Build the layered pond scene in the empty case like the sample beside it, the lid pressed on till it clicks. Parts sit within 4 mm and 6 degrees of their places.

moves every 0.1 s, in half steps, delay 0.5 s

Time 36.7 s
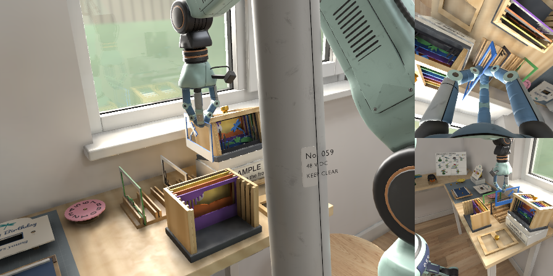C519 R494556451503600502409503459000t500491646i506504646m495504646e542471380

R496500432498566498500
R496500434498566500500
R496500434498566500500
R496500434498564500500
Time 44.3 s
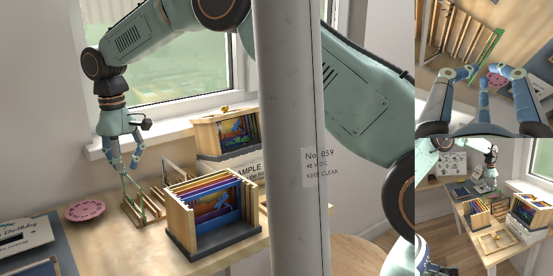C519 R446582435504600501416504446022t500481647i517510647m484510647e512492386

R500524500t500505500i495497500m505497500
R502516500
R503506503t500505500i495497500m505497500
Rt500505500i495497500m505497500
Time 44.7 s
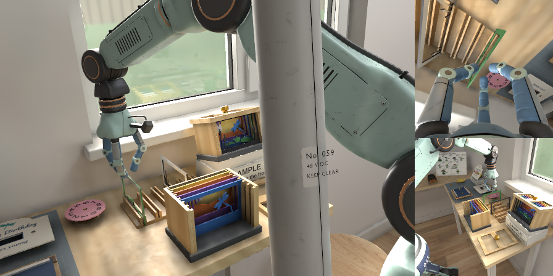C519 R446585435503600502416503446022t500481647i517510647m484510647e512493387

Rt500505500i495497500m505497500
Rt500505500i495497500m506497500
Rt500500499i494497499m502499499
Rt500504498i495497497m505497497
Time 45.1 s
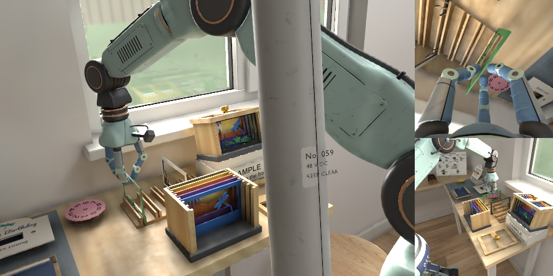C519 R447588436503600502416503446012t500486647i512507647m488507647e512494387

Rt500510495i489493493m511492493
Rt500516492i485490488m517489488
Rt500516491i483489487m518488487
Rt500516491
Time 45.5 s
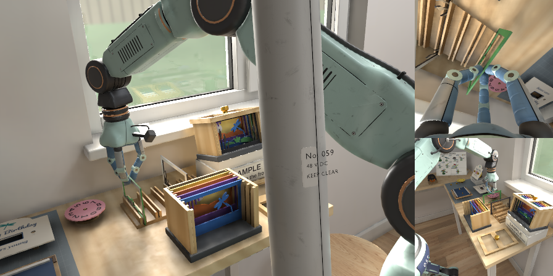C519 R447588436502600502416503446004t500489647i508505648m492505648e512494387

Ri484489488
R500496500
R500474500
R500444500
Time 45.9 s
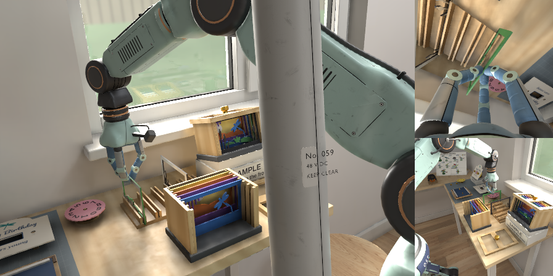C519 R447588436502600502416503446000t500490646i506504646m494504646e512494387

R500412498
R502392498500502500500
R514382493498510500500i485488489m516488488
R530394486498522500500
R550434476500542498500
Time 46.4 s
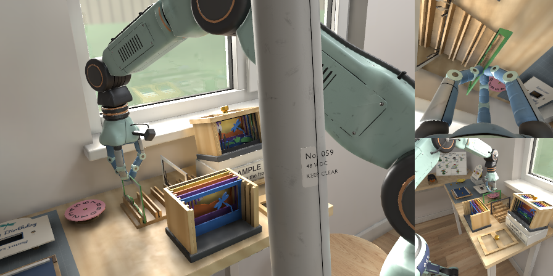C519 R447584436502600502416503446000t500491646i506504646m494504646e513492386

R569474466500558498500
R576496461498564500500
R580500462498568500500
R580500462498568498500m515487488
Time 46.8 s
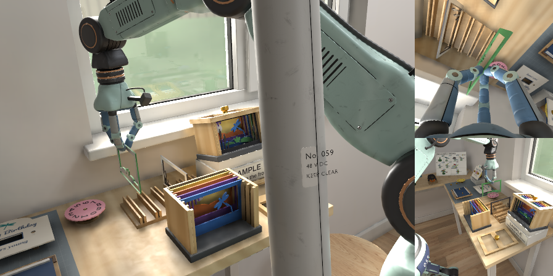C519 R449561435502600502413503451000t500490646i506504646m494504646e518484382

R578500461498566498500
R576500461498566498500i483489487m518489487
R578500461498566498500
R578500461498566500500
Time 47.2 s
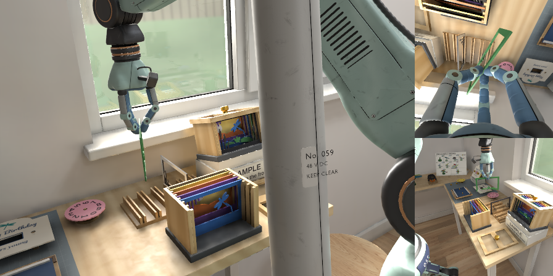C519 R463555427503600501400503492000t500490646i506504646m494504646e532472375

R575500463498564500500
R569500464498558500500
R560502470498552498500
R543510479498536498500
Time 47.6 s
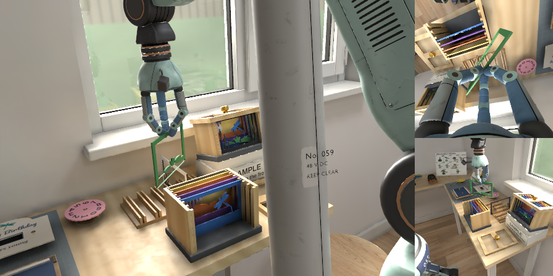C519 R480555419504600499409504541000t500490646i506504646m494504646e545464367

R523518489498520500500
R509516496498510500500
R502510498
R500506500
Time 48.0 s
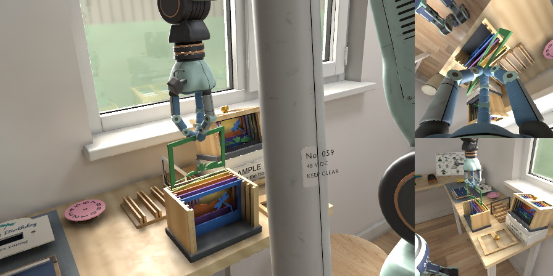C519 R496555410502600497437504577000t500490646i506504646m494504646e557459359

hold
hold
hold
R500502500502500498500
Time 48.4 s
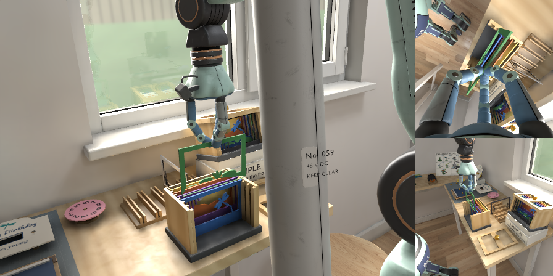C519 R501558408503600496449505586000t500490646i506504646m494504646e558459358

R500508500505500497500
R500512500
R500512500
R500510500500500498500
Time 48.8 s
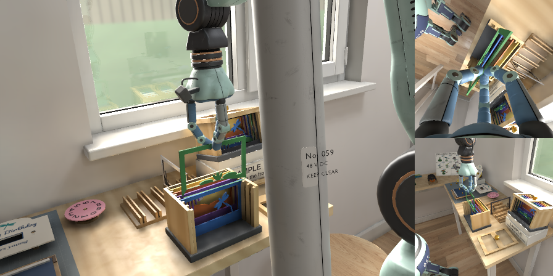C519 R501559408503600496449505586000t500490646i506504646m494504646e558459358

R500510500
R498510500
hold
hold
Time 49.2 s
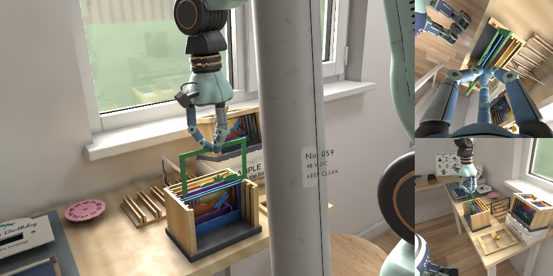C519 R501561408504600498449504586000t500490646i506504646m494504646e557459358

R500516500
R500534500
R500554500
R502566500
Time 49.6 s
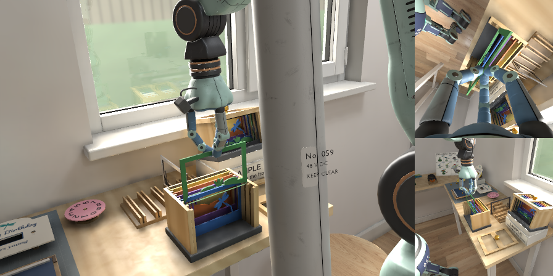C519 R501563408505600498449504586000t500490646i506504646m494504646e556459359

R502568500
R500558500
R500546500
R500532500t500512494i487492491m514491491
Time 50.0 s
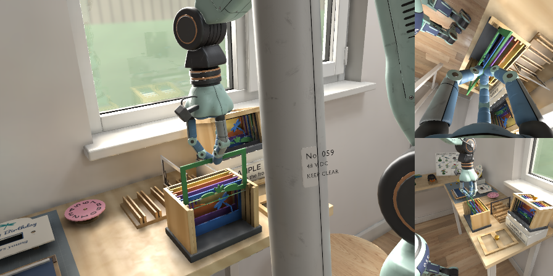C519 R501570408505600498449505586000t500490646i506504646m494504646e554460361

R500518500t500504498i495497497m505497497
Rt500499500i501500500m499500500
Rt500497500i503501500m497501500
Rt500495500i504502500m496502500
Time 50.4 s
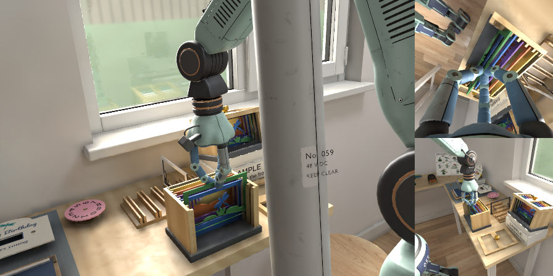C519 R501582408505600498449505586000t500490646i506504646m494504646e549463367

Rt500495499i505503500m494503500
Ri506503500
Rt500499500m496502500
R500500500t500501500i505503501m496502500
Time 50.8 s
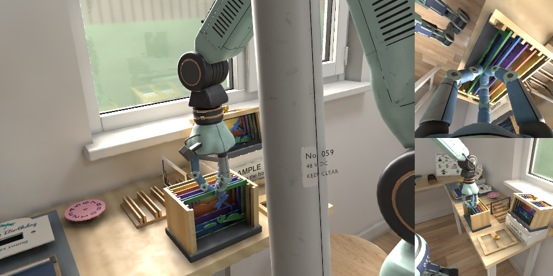C519 R501585408505600498449505586004t500488647i507505646m493505647e548463368

Rm497502501
Rt500501500i504503502m497502501
hold
hold
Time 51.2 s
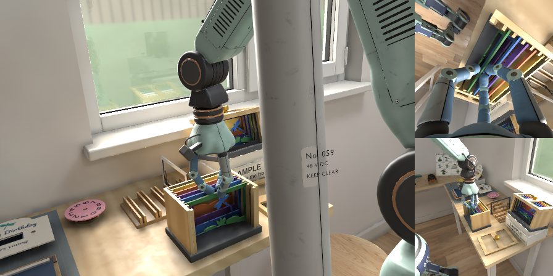C519 R501585408505600498449504586013t500483646i512507645m488507646e548463368

R498476502502498500500t500496500i506505501m495504501
R494456507502492500500m495504501
R485464523500474502500i503502500m497502500
R473484541498456502500i499499500m501499500
R464498554500446500500
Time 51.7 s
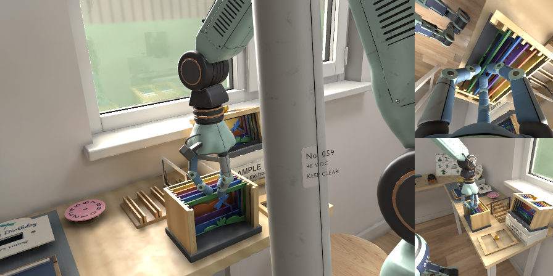C519 R501584408505600498449504586015t500485646i514507646m486508646e548463367

R461500557500442500500i498499500
R461500559500438500500
R461500559502438502500
R461500559502438502500
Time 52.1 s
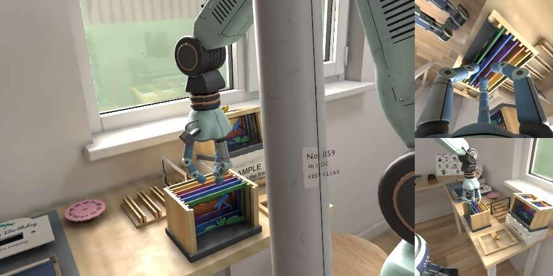C519 R498578413504600498434504575025t500481646i519511647m482511647e548463367

R461498559500438500500
R461500557500438500500
R461500557500438500500
R461500557500438502500
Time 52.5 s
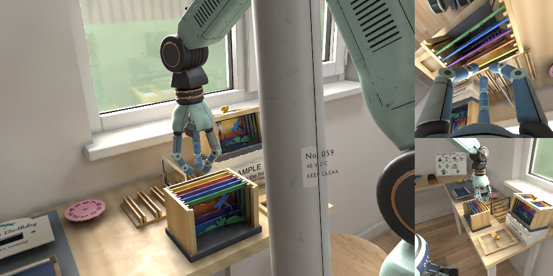C519 R489578425504600500408504538023t500481646i517510647m483510647e541468375

R461500557500440502500
R464500552502446500500
R470502543502454500500
R480512526500470500500
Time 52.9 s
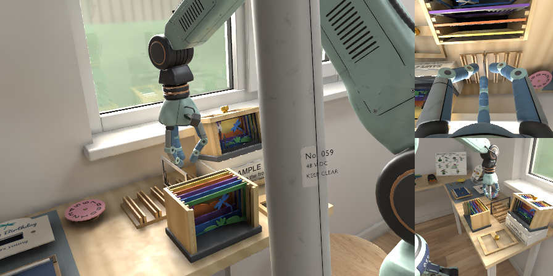C519 R481578438504600500400504492023t500481646i517510647m483509647e534476383

R489522514500484500500
R496520507
R500512502
hold
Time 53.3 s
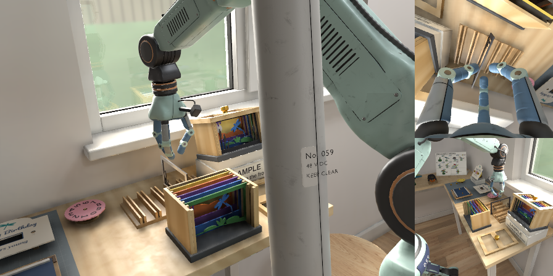C519 R473578450503600501412503453023t500481646i517510647m483509647e528484390

R500502500
hold
R500500500500498500500
hold
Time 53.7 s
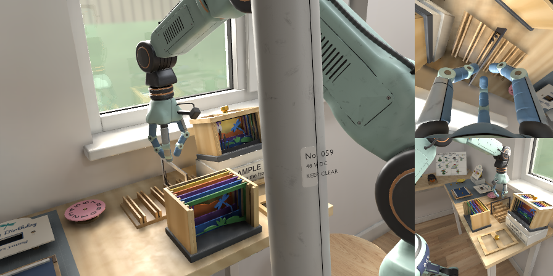C519 R472582452503600501416503447023t500481646i517510647m483509647e526487392

hold
R500514498
R501526496502502500500
R500528498
R500524500t500504501i495497500m505497500
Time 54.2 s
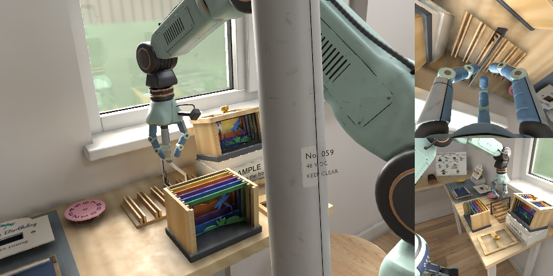C519 R472582452503600501416503446023t500481646i517510647m483509647e526487392

R502516500
R502508500t500505500i495497500m505497500
R502502502t500506500i495497500m505497500
Rt500506500i495497500m505497500
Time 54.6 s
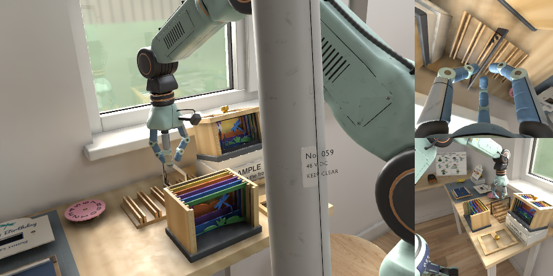C519 R472586451502600502416503447023t500481646i517510647m483509647e525487392

Rt500506500i495497500m505497500
Rt500501499i495497499m502499499
Rt500503498i497498498m503498498
Rt500509495i492494494m510494494
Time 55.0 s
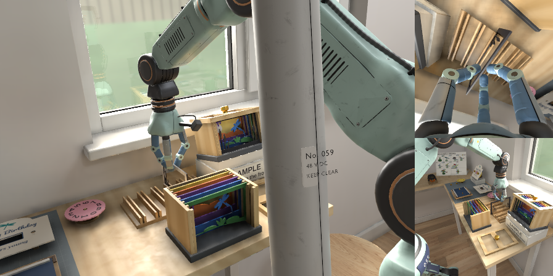C519 R472588451502600502416503447010t500486647i511507647m489506647e525488393

Rt500514493i485491490m516490490
Rt500517491i482489487m519488487
Rm517489487
hold
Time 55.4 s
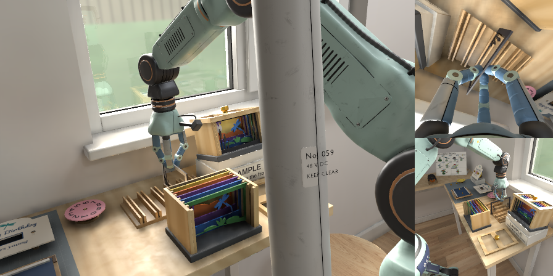C519 R472588452502600502416503447004t500489647i507505647m492505647e525488393

R500496500m517489487
R500476500
R500450498
R500424498
R500402498
R503390497498504500500
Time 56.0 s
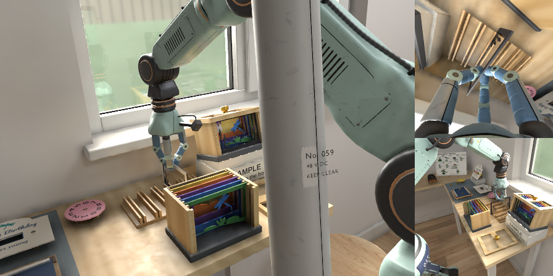C519 R472588452502600502416503447000t500491646i506505646m495504646e525488393

R508392490498510500500
R521424470500528500500
R533458450500548500500
R539484441498558498500
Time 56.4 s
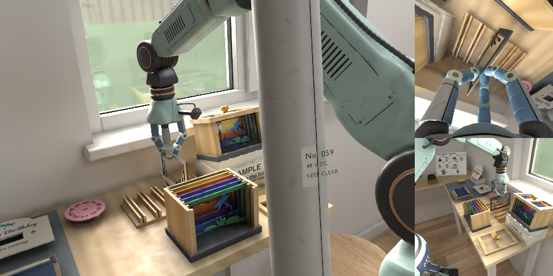C519 R472575451502600502416503447000t500491646i506505646m495505646e528483389

R540496439498560498500
R540500439498560500500
R542500439498560500500
R542500439498560500500
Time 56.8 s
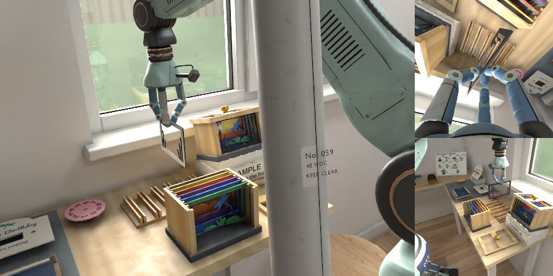C519 R475556447502600502408503460000t500491646i506505646m495505646e534475382

R540500439498560500500
R540500439498560500500
R542500439498560500500
R542500439498560500500
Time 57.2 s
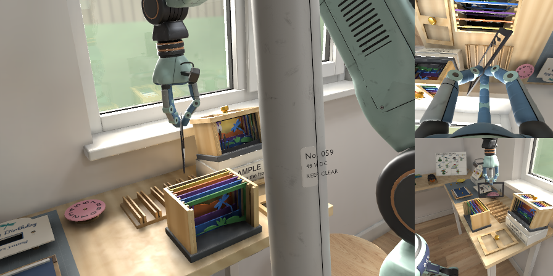C519 R484555433503600500400503505000t500491646i506505646m495505646e543467373

R539500441498558500500
R536500446498552500500
R530502455498544500500
R519512469498530500500
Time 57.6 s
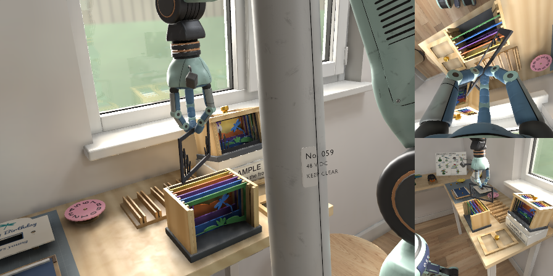C519 R493555420503600499412504548000t500491646i506505646m495505646e552461363

R510522484498516498500
R503518495
R500512500
hold
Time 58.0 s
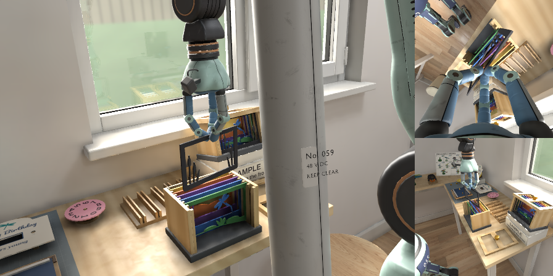C519 R501555407502600497439504579000t500491646i506505646m495505646e561458355

R500502500
hold
hold
R500502500
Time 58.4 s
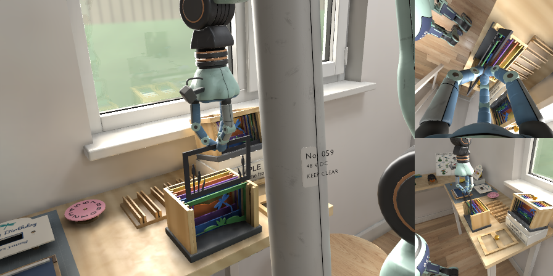C519 R503558404503600496448505585000t500491646i506505646m495505646e561458355

R502506500500502500500
R502508500
R502510500500502500500
R500512500
R500512500
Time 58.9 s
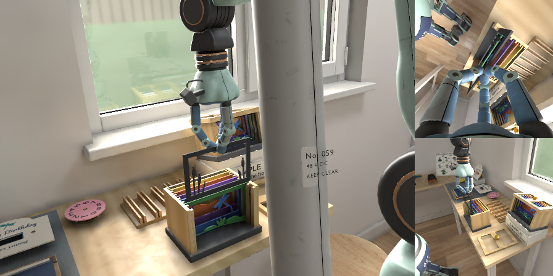C519 R503559404503600496448505585000t500491646i506505646m495505646e561458355

R500512500
R500508500
hold
hold
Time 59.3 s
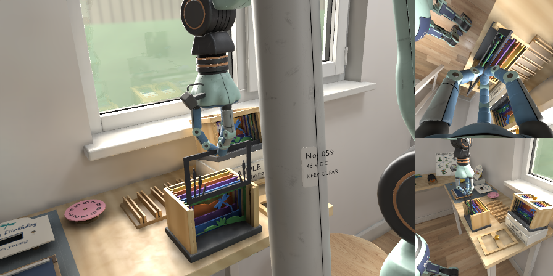C519 R504561404503600496449505586000t500491646i506505646m495505646e560458356

R502516500
R502534500500500498500
R502554500
R500568500
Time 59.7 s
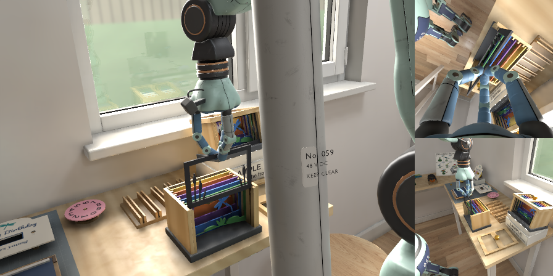C519 R504563404503600496449505586000t500491646i506505646m495505646e560458356

R500566500
R500558500
R500544500
R500532500t500512494i487492491m513491491
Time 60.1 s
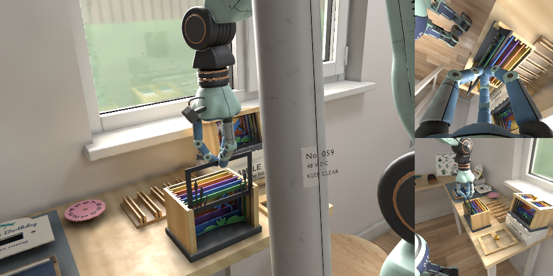C519 R504570404504600496449505586000t500491646i506505646m495505646e557459359

R500516500t500504498i495497497m505497497
Rt500499500i501500500m499501500
R502500500t500497500i503501500m497501500
Rt500495500i504502500m496502500
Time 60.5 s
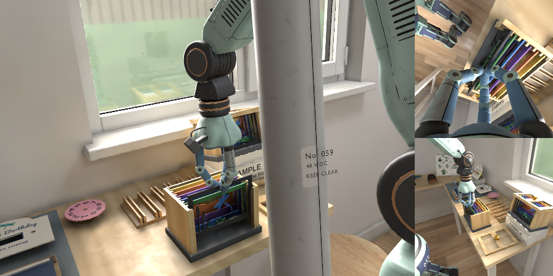C519 R504583404504600496449505586000t500491646i506504646m495505646e551462364

R500500500t500495499i505502500m494502500
Ri505502500
Rt500499500
hold
